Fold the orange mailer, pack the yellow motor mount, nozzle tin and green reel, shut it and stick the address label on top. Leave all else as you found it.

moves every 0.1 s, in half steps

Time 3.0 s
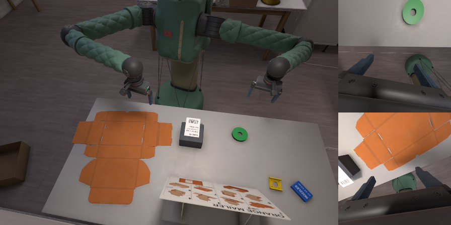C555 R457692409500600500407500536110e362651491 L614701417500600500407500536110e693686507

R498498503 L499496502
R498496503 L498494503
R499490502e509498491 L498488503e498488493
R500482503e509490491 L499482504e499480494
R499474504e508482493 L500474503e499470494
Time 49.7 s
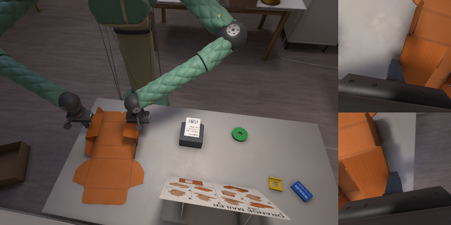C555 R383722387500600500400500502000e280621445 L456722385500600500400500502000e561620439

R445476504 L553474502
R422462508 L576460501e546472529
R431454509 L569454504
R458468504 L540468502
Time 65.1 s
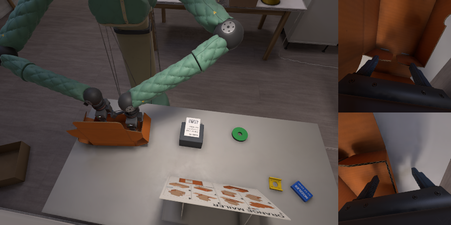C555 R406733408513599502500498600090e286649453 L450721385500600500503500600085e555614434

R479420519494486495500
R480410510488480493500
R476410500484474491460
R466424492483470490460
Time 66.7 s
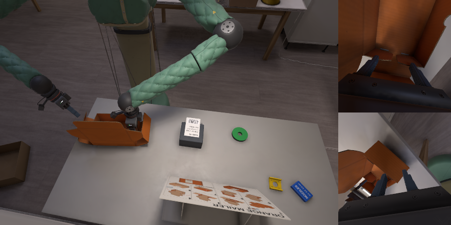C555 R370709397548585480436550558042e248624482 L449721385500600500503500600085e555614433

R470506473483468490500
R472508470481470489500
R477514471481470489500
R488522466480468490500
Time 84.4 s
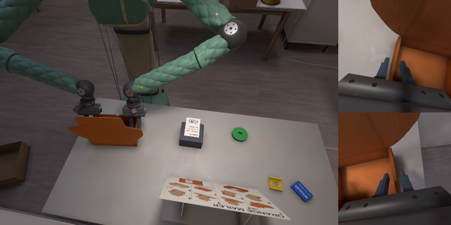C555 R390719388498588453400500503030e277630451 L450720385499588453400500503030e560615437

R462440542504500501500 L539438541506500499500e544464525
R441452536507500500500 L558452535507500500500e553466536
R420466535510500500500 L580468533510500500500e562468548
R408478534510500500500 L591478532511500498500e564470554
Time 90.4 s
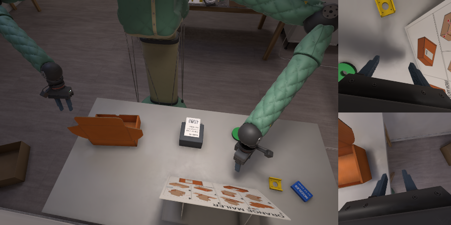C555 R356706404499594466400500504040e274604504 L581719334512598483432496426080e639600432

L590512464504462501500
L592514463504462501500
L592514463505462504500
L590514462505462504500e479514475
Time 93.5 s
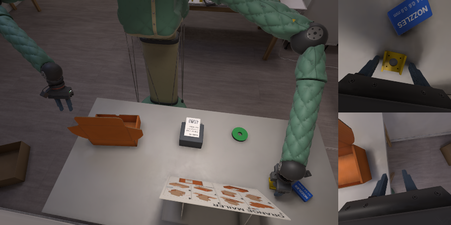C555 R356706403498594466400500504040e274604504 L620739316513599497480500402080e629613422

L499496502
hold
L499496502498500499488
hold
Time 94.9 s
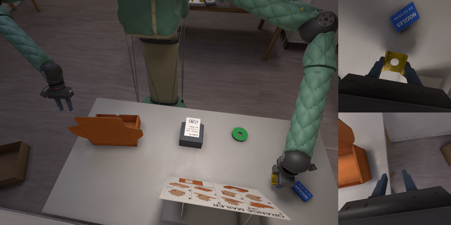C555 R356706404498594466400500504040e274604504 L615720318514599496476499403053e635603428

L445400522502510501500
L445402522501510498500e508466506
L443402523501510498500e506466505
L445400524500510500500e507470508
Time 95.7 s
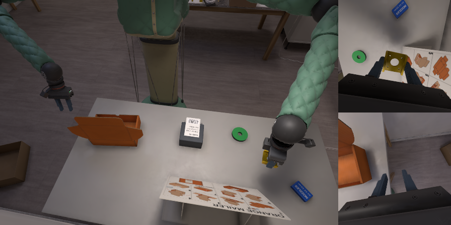C555 R356706403498594466400500504040e274604504 L592680327513599494462500407053e643590438

L441410524500512500500e494482491
L437420526502512501500e491482486
L428440531502514501500e489486482
L414458536500516500500e485488477
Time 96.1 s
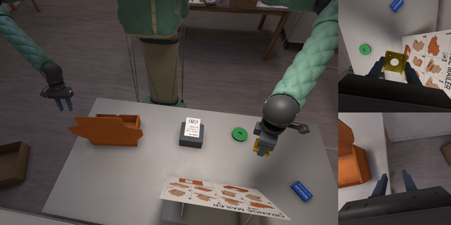C555 R356706403498594466400500504040e274604504 L578664332512599493454500411053e643586438

L406480538500518500500e481496469
L398492542500518500500e472500457
L395496542500518500500e470494456
Re500502490 L395500545500520500500
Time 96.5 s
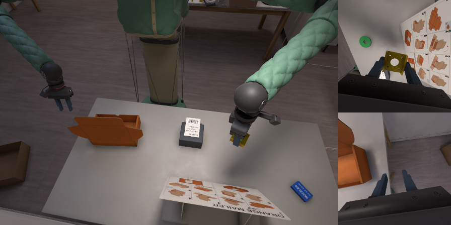C555 R356706403499594466400500504040e274604504 L558662340512599492443500418053e640584433

L395496542502520501500
L398494542502520501500
L398500544500520500500
L397498543500520500500
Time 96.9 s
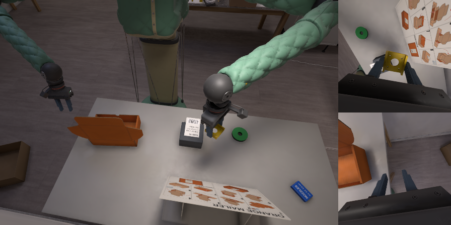C555 R356706403499594466400500504040e274603504 L536662348510599490431500427053e633584424

L395498542500520500500e447498437
Re501504491 L398498542502518501500e443496439
L397496543499520502500e437494437
L398500544500520500500
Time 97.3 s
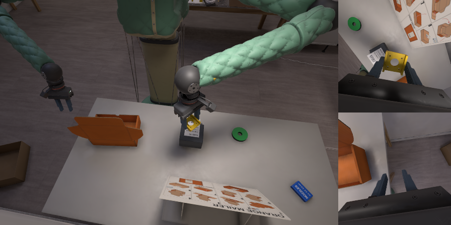C555 R356707404499594466400500504040e274604504 L514662357509599489422500438053e623583413

L398492542500520500500
L399500543502520501500e427500437
L398498542500520503500e423502439
L397496543499520502500e416502439
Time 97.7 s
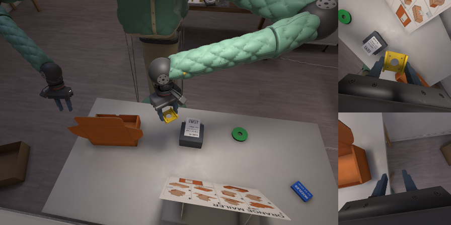C555 R356706403499594466400500504040e274603504 L492661365507599488413500450053e609582400

L398498544500518500500e410504440
L399494543500518500500e408504443
L399496543500520500500e404506445
L399500543502520501500e403508449
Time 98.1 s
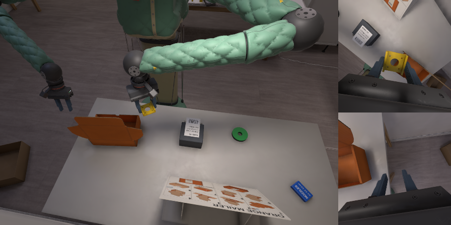C555 R356706403499594466400500504040e274604504 L470661374506599487407501463053e590583389

L401500541500520503500e400504454
L402506542499520502500e397510457
L407512539499518502500e398512463
L414528536500516500500
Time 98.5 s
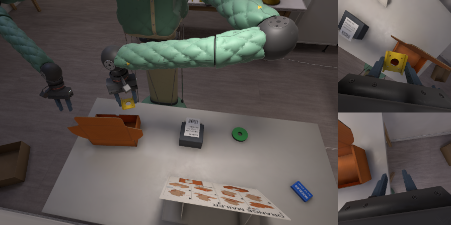C555 R356706403499594466400500504040e274603504 L448663382504599486403500476053e570583380

L421548534500516500500
L429564532500514500500
L432576532500514503500
L432578529500514503500e415556487
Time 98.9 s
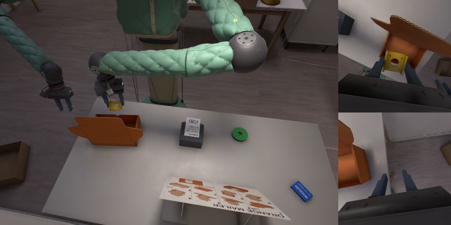C555 R356706403499594466400500504040e274603503 L432676388502599486401501487053e552592375

L434576529499512502500e413550491
L433578530500512500500e410552494
L434576529500514500500
L434578526499514502500
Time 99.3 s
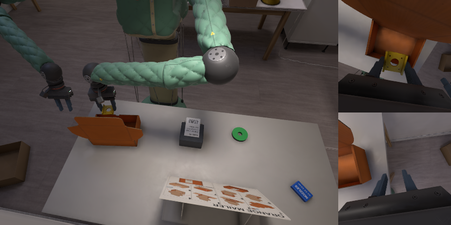C555 R356706403499594466400500504040e274603504 L417693394501599487400501496053e535602374

L441578519499512502500
L455574507499510502500e441554509
L471562496e457540508
L485544487e474526506
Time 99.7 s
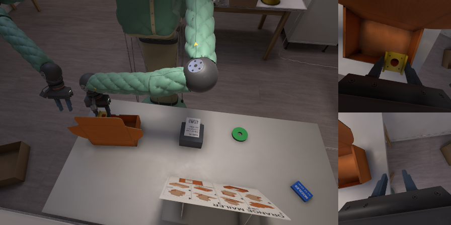C555 R356706403499594466400500504040e274603503 L407709395500599486400500503053e523613375

L495524489e485518504
L500506497500502500500e493512502
L502496501
hold
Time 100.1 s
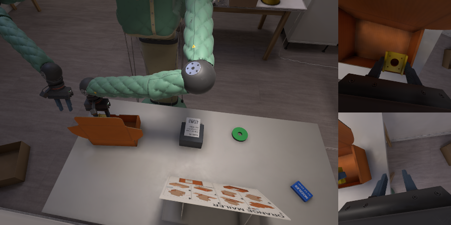C555 R356706403499594466400500504040e274603503 L406713394500599486400500504053e522615375

hold
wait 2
L506496502
hold
hold
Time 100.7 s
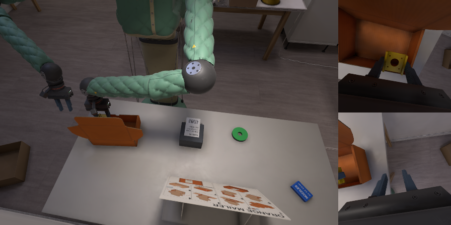C555 R356706403499594466400500504040e274603503 L406713394500599486400500504053e522615375

hold
L501520498
L502546494
L503568492499498502500e487544511
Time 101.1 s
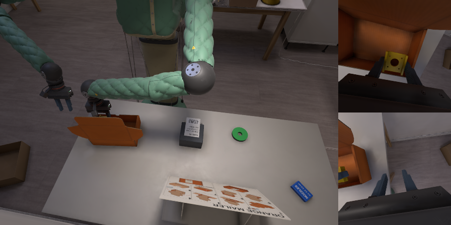C555 R356706403499594466400500504040e274603503 L406717393500599486400501504053e522618376

L503572490499498502500e485544511
L501568491e483544513
L502558494e483542513
L502544497e487532511
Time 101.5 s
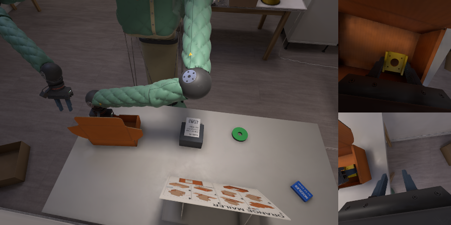C555 R356706403499594466400500504040e274603503 L406732391500599486400500503053e520626378

L503532502e489528509
L502518501e488518506
L502514501500500500510e489514505
L502506501500500500508
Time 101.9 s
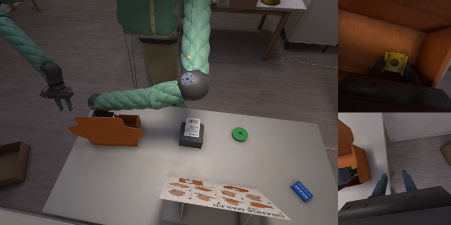C555 R356706403499594466400500504040e274604503 L406738391500599486400500503053e519629379

hold
hold
hold
hold
L503472502
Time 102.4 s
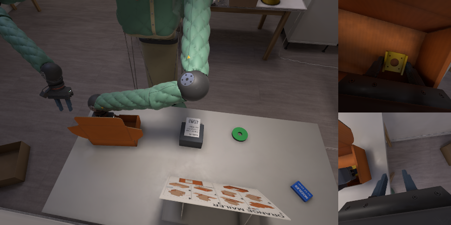C555 R356706403499594466400500504040e274604503 L406738391500599486400500503061e519629379

L503446502
L502420504e504458488
L504404505e503444485
L506394505e511442485
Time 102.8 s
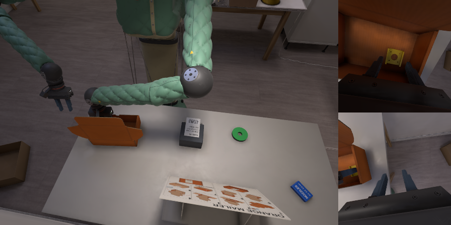C555 R356706403499594466400500504040e274603503 L406723391499599486400500503061e522620377

L515394503500502500540e519444487
L532400496500504500540e535444489
L547408490500506500540e549444491
L562414483500506500530e562442493
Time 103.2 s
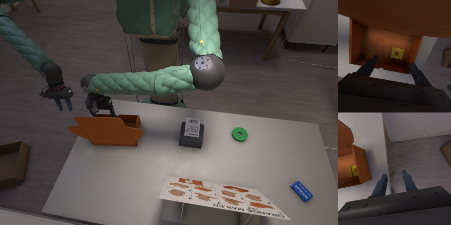C555 R356706403499594466400500504040e274603503 L412703390499599486400500506098e530607374

L573416479499508502500e571442497
L578418475499508502500
L577420477500508500500
L577418477498508499500
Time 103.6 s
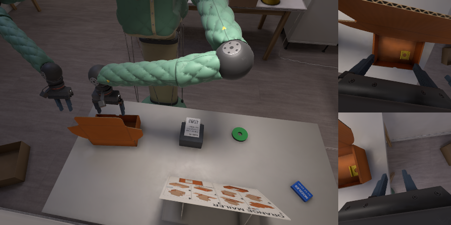C555 R356706403499594466400500504040e274603504 L427686385497599485401499511106e548595375

L575418475497510500500e579446513
Re503504490 L575420475497510500500e579446518
L578422475500508500500e582452523
L580434475500508500500e584462527
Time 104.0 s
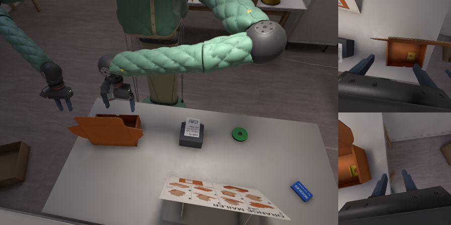C555 R356706403499594466400500504040e274603504 L443670380496599484402499518106e567583379

L587448472499510502500e590470533
L593466471497510500500
L600480469497510500500
L604492467498512499500
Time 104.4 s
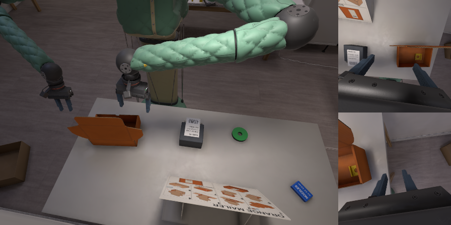C555 R356706403499594466400500504040e274603504 L462662373494598483403498525106e588579388

L605498465499512502500e593502553
L605498465499512502500e586502555
L606498466497512500500e582504557
L605496465497512500500e578508559
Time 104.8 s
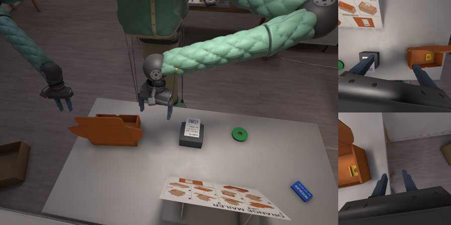C555 R356706403499594466400500504040e274603504 L484662365491598483406498534106e609579401

L604498467497512500500e572508560
L605500468497512500500e567510561
L608496465497512500500e567508564
L608498465499512502500e561510562
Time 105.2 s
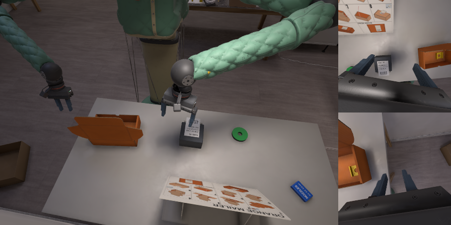C555 R356706403499594466400500504040e274603504 L505662358489598482410498543106e626580416

Re504504488 L608498465499512502500e553508563
L608500465497512500500
L606500466497512500500
L602494466497512500500
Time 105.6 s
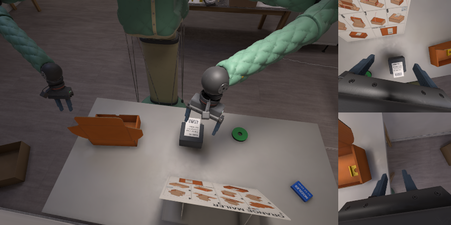C555 R356706403499594466400500504040e274604504 L528662350486597482414497551106e638582431

L604496467497512500500e532506548
Re501504491 L605498465497512500500e525504543
L604496467497512500500e525504540
L604496467497512500500
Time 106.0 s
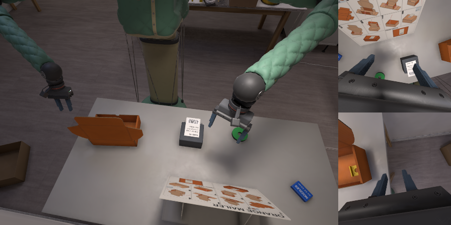C555 R356705403499594466400500504040e274604504 L550661343484597481419498559106e645583443

L604500467497512500500
L604498467499512502500
L605496465497512500500
L601496467497512500500e505502511
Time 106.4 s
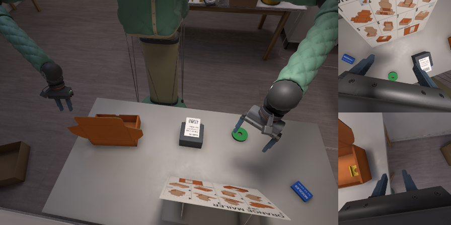C555 R356706403498594466400500504040e274604504 L572662335481596482425498566106e650586451

L604498467497512500500e502496507
L601498467497512500500
L601500467497510500500
L597512469497510500500
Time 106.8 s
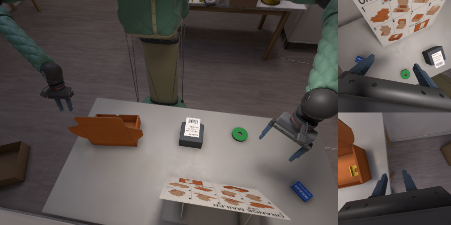C555 R356706403498594466400500504040e274604504 L593662328479596482431498572106e651586454

L588526470497510500500
L575548475498510499500
L565564478498508499500
L563580482498506499500e483516463
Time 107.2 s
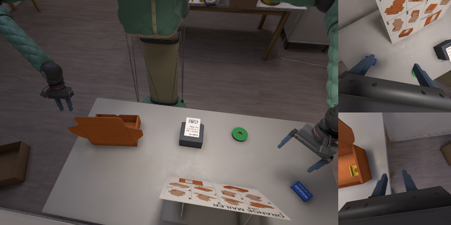C555 R356706403498594466400500504040e274604504 L611672322477596483436498577106e650589452

L560586482497506500500e481514459
L559586481497508500500
L560586482498508499500
L560586482498506499500
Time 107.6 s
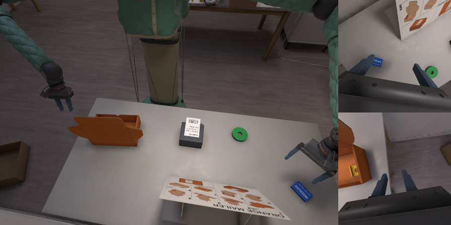C555 R356706403498594466400500504040e274604504 L624691318475596484441498580106e647593445

L557584482497506500500
L557584482497506500500
L557586482498506499500e456550438
L556582481498506499500e450552433
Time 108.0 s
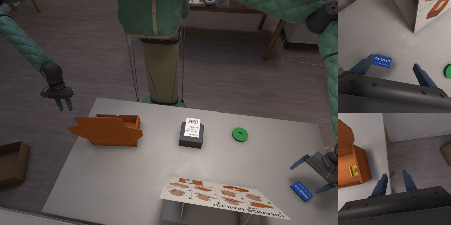C555 R356706403498594466400500504040e274604504 L637710313474595484444499583106e641601437

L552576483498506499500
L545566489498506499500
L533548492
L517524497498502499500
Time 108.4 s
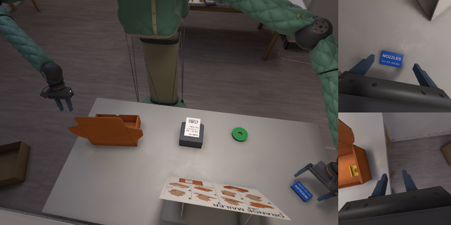C555 R356706403498594466400500504040e274604504 L646725310473595484448499585106e634612428

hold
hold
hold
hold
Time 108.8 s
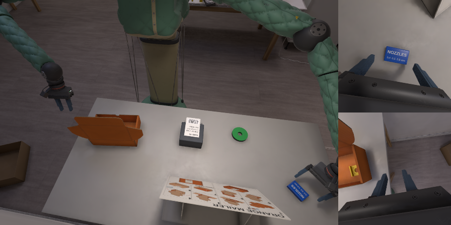C555 R356706404498594466400500504040e274604504 L647726310474595484448500586106e633613428

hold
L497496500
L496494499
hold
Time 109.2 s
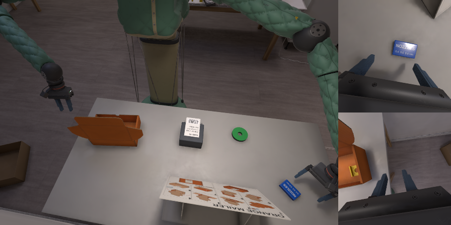C555 R356706403498594466400500504040e274604504 L647726310474595484448500586106e633613427

hold
hold
L481494506
L465494507500498500500
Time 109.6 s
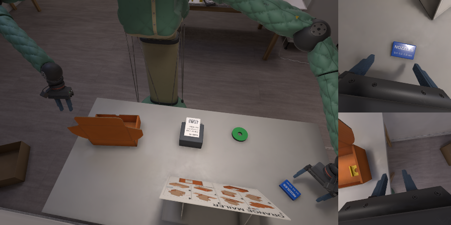C555 R356706403498594466400500504040e274604504 L644726310474595484448500585106e633612428

L460492508500496500500
L460492508
L460492508500498500500e494494491
L461494506500498500500e491492489
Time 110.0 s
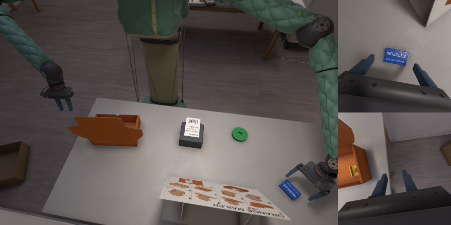C555 R356706403498594466400500504040e274604504 L636725311474595483446500584106e635610430

L475494504
hold
hold
hold
hold
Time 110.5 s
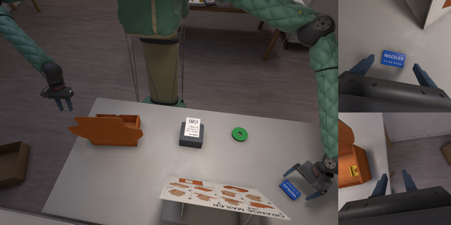C555 R356706403498594466400500504040e274604504 L634725311474595483446500584106e636608430

hold
hold
L498494506
hold
hold
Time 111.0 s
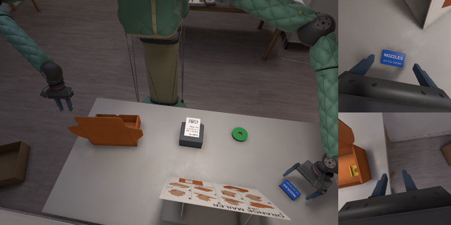C555 R356706403498594466400500504040e274604504 L634725311474595483446500584106e636608430

hold
L497514500
L498534499500498500500
L497548498
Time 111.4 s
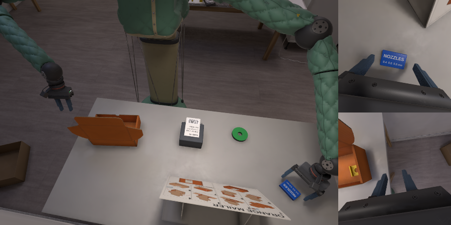C555 R356706403498594466400500504040e274604504 L634730311474595483445500584106e634611429

L498546499
L497536500
L499524504
L499510504
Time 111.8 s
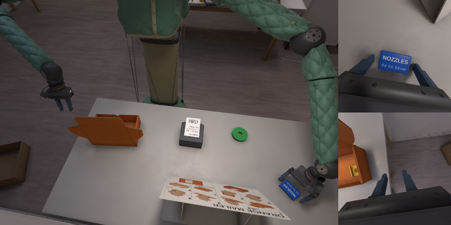C555 R356706403498594466400500504040e274604504 L634738311474595483445500584106e631617426

hold
hold
L497494500500500500482
L497496500
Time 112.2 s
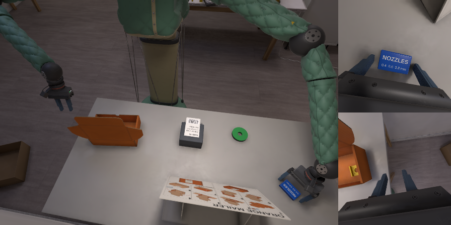C555 R356706403498594466400500504040e274604504 L634738311474595483445500584106e631617426

hold
hold
L498494503498500499488
hold
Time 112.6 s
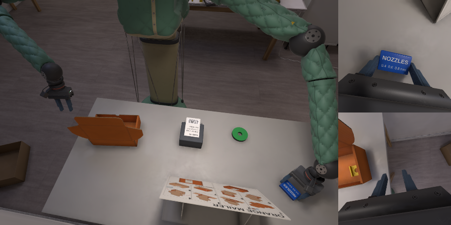C555 R356706403498594466400500504040e274604504 L634739311474595483445500584079e631617426

hold
hold
L498470503e495490489
L495444504e507472498
